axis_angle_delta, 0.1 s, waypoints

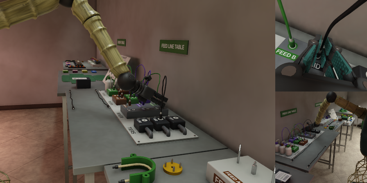R 934 -414 81, 87 -9 -49, -11 -99 0, 11. Camera 215 -1279 378, 54 82 -22, 84 -54 4

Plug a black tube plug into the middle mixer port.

position: 0.1 0.0 0.1; rotation: 0.25 -0.80 0.54 0.2; gripper: 2.0
